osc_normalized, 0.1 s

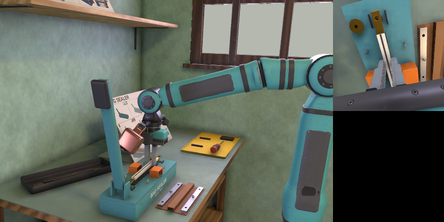R 513 204 892, 0 0 -100, -95 -31 0, 13. Camera -184 1004 1305, 61 -77 -21, -78 -63 3

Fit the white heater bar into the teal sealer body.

[-0.001, -0.001, -0.020, 0.000, 0.000, 0.000, 1.00]
